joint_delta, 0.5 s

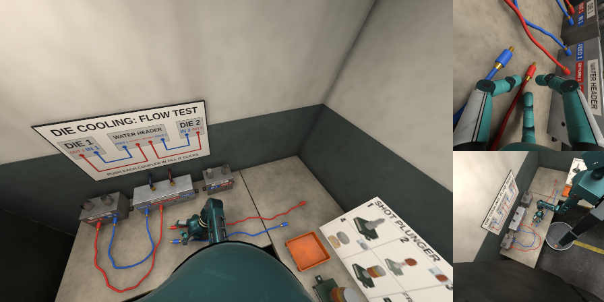R joints -17 2 86 38 -110 -19, 323 255 37, 5 79 -61, 88 25 40, 30, tips 0 -23 153, 20 12 152, -20 12 152. Torso joints 837. Base. Camera 109 8 852, 68 7 -73, 10 -99 0

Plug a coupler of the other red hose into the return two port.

R465539405508557474497t500503500i498499500m502499500 B500500500
